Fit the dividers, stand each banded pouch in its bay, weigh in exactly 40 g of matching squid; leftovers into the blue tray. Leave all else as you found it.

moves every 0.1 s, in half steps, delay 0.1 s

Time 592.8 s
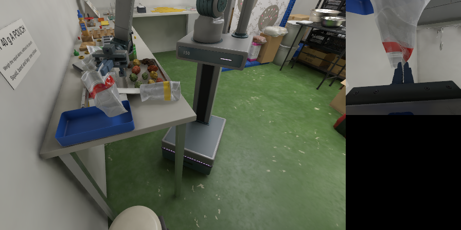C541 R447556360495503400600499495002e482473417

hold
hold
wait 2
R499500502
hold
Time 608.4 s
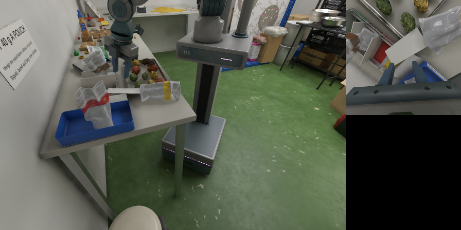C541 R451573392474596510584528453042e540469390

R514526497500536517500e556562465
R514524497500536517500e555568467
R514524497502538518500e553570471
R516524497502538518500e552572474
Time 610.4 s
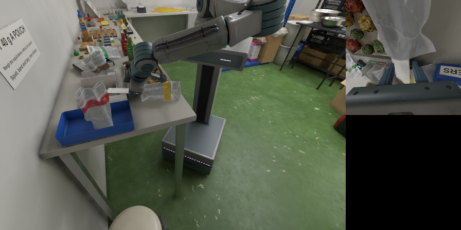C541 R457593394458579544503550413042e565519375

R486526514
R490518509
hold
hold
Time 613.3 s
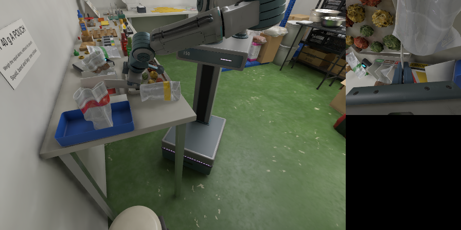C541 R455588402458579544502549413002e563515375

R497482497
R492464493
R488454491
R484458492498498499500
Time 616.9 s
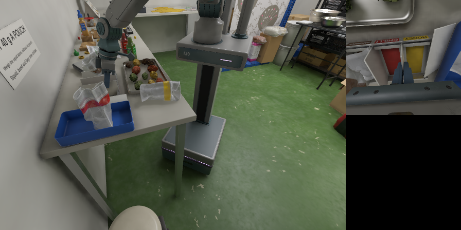C541 R429592399472595490533500406002e513481390

hold
R499504502502500501516
hold
R500502500
hold
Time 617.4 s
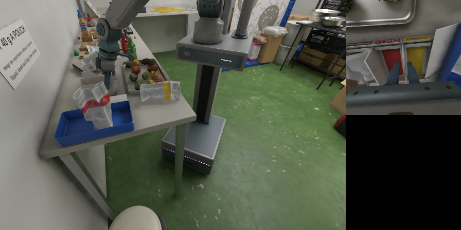C541 R429592400472596491533500406018e513482390

R503490499497500501500
R504464500492500499500
R513442494485502499500
R524440477480502497500
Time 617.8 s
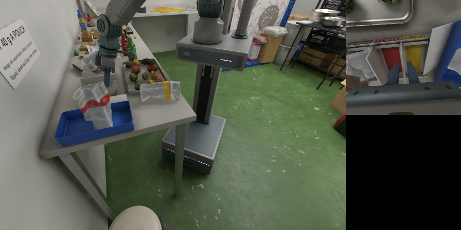C541 R430588400472595487533497406018e513479391

R534460453478502496500
R539498429478502496500
R537532424482504498522
R523554444487502500500e500534477
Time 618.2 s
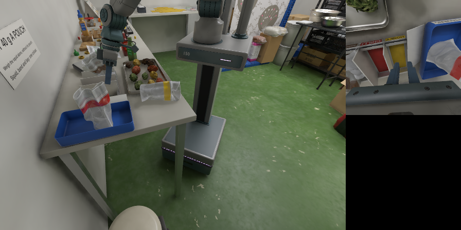C541 R437583389474593473531482407018e517470395

R509552469
R502532490
hold
hold
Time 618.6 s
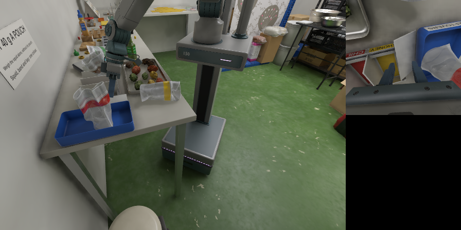C541 R439591383473592470531479407040e516476391

hold
hold
hold
hold
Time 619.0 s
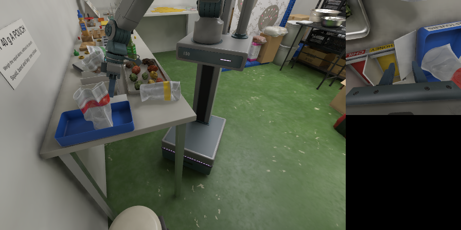C541 R439591383473592470531479407040e516476391

hold
hold
hold
hold
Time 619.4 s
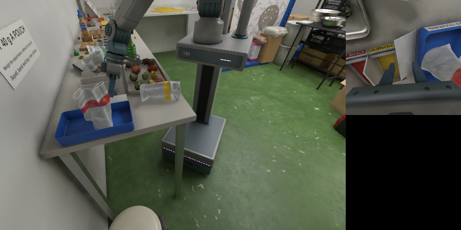C541 R439591383473592470531479407040e516476391

R494516493
R490532488
R488538487
R489530490
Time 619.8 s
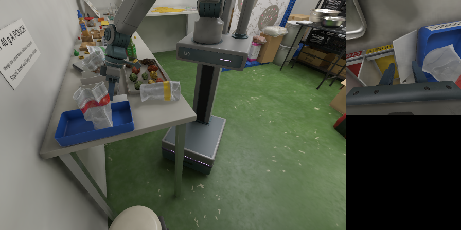C541 R437595382473592470531479407040e515478390

R493524491500500500500
R496520492500500500496
R498508493498500499500
R500498494496500499493
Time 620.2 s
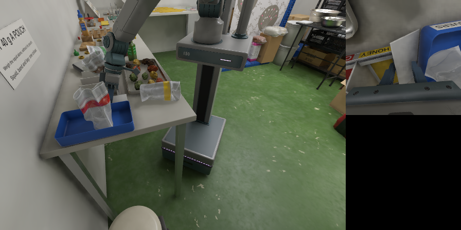C541 R436600380474592470531479407036e513483389

R501492496494500498500
R502490494491500497492
R501488496489500496500
R501490496487500495490
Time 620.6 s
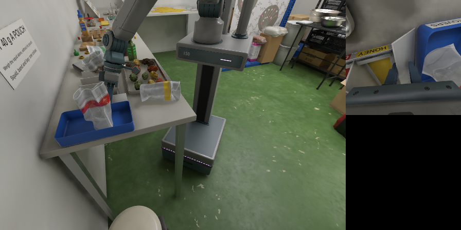C541 R436598379475591466530473408024e511482390

R500486496487500495494
R501492496487500495493
R501490492487500495500
R503488492489500496495
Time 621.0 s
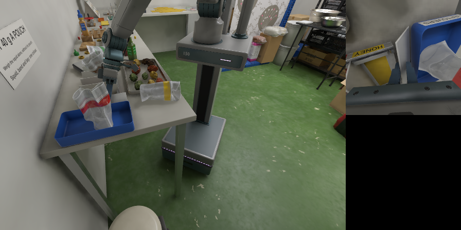C541 R437596378478587457529463412011e508480392

R503490491489500496500
R503494492491500497495
R502494494491500497500
R501496496491500497500
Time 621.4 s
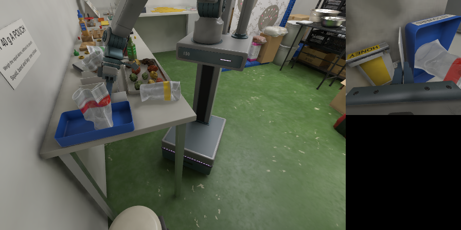C541 R437594376481585450528456415002e506479394

hold
R501500498
hold
hold
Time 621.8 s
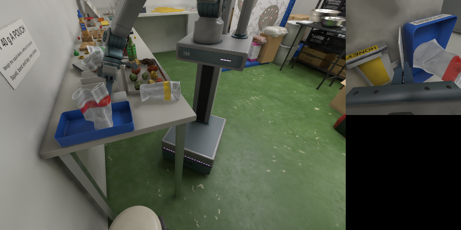C541 R437594376482583447527453416002e505479395

hold
R498480506
R495462513501500503500e512476509
R488454515507500505500
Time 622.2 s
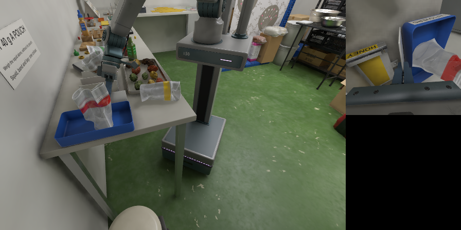C541 R437591376481583448527453416002e505478396

R485464512514500509500
R481474510524500515500
R481480510531500520500
R479484509535502521500
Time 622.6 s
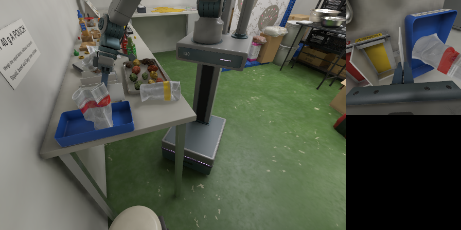C541 R434585379475587458531466411002e510473396

R478484509535502521500
R478486509535500521500
R480484508533500521500
R485488505520500514500
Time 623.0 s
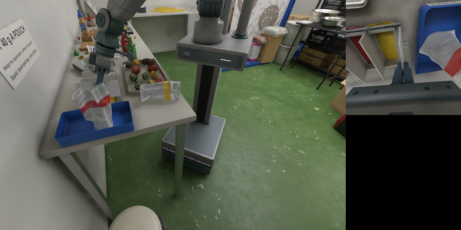C541 R430581381462590479534493406002e520474391

R494494504508502507500
R497500503
hold
R501502498
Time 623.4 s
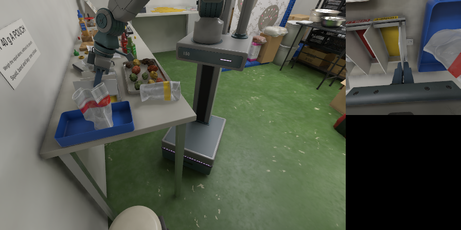C541 R428580381457589485533500406002e524476389

R503510499
R503520497e499516491
R503528497
R503530497
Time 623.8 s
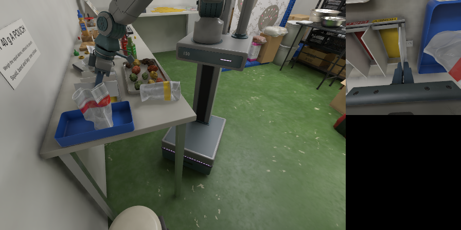C541 R429583381457589485533500406002e524477388

R508528503
R514524503
R508520501501500496500
R504522500504500489500
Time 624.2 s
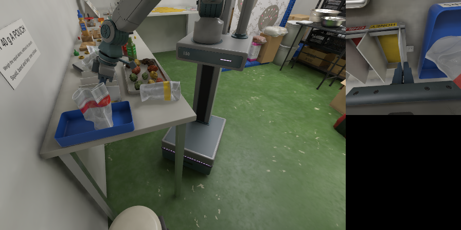C541 R429587381457589485533501406002e523480387

R499524497505500481500
R496522499508500479500
R498514499506500485500
R502506501
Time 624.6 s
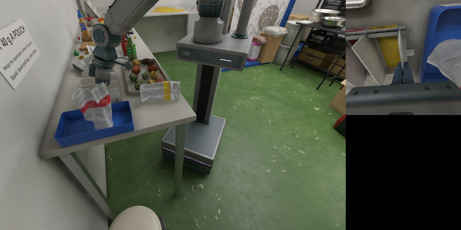C541 R428592381467594489534501406002e519484386

hold
hold
R502502501500500500516
hold
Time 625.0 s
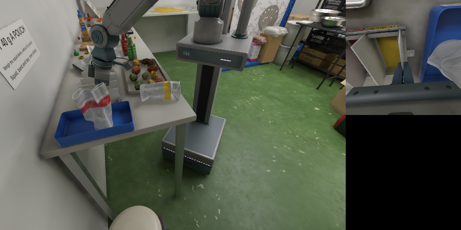C541 R428592381467594489534501406002e518485386

hold
hold
R501484503501504496500
R507456505501508492500
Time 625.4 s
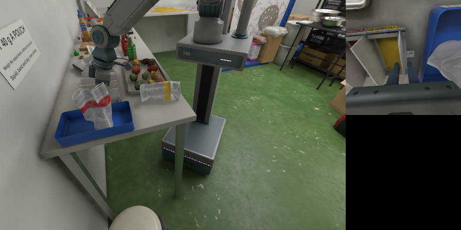C541 R429592381467594489534501406018e518485386

R513426505502514490500
R518406504503518486500e534466506
R521398501504518484500e537470505
R525396496506520485500
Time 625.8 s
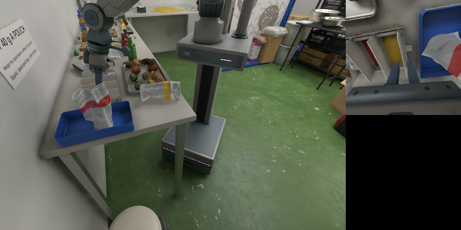C541 R431577381474596493524499403018e523480387

R528402487504520484491
R530408471504522482500
R530428453502526482500
R530452436502532484500
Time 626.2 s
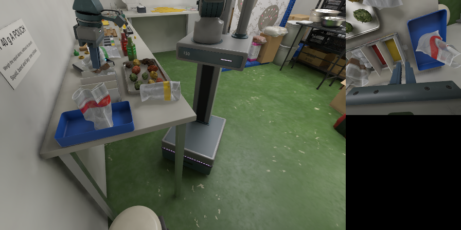C541 R437557377485599498509500400008e529474389

R530474424499534485492e500530483
R531486411499534487500
R528494412499532487500
R523496425500528489500
